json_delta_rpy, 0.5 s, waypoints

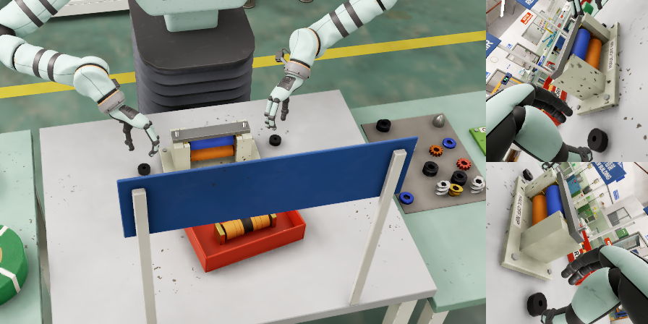R 434 -195 65, 31 4 -95, 56 80 22, 46, tips 13 10 104, 18 69 105, 3 69 105. L 400 143 65, 30 -8 -95, -64 73 -26, 45, tips 13 -11 104, 17 -68 105, 3 -69 105. Base. Camera 1574 -274 1263, -65 19 -74, 22 97 5

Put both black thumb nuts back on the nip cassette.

{"right": {"position": {"x": 18.9, "y": -0.2, "z": -45.4}, "rotation": {"roll": -2.5, "pitch": 17.7, "yaw": -0.3}, "thumb": {"thumb_x": 0.1, "thumb_y": -0.3, "thumb_z": 0.0}, "index": {"index_x": 0.0, "index_y": 0.2, "index_z": 0.0}, "middle": {"middle_x": 0.0, "middle_y": -0.1, "middle_z": 0.0}}, "left": {"position": {"x": 17.4, "y": -6.3, "z": -44.7}, "rotation": {"roll": 4.8, "pitch": 16.9, "yaw": 0.7}, "thumb": {"thumb_x": 0.1, "thumb_y": 0.3, "thumb_z": 0.0}, "index": {"index_x": 0.0, "index_y": -0.2, "index_z": 0.0}, "middle": {"middle_x": 0.0, "middle_y": -0.4, "middle_z": 0.0}}, "base": {"forward": -0.1, "left": 0.1, "turn_left": 0.0}}
